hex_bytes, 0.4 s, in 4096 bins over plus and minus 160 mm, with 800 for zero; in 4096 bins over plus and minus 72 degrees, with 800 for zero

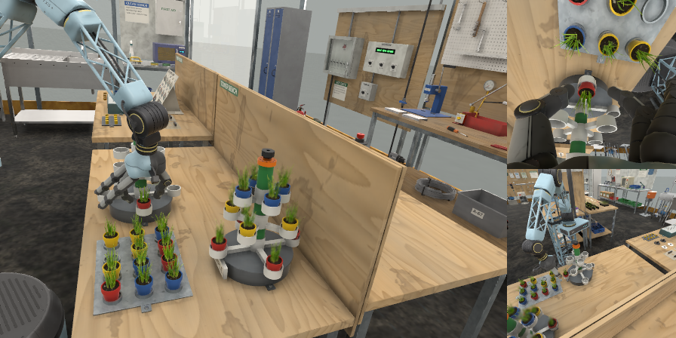R -298 506 949, -13 96 24, -87 0 -50, 59, tips 0 -43 176, 30 124 157, 0 40 178, -30 126 156. Camera 1408, 4 37 93, 99 -10 0

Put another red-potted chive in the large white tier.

C34A4B61A8907A69BD9B4800800800800800800800800800800800800
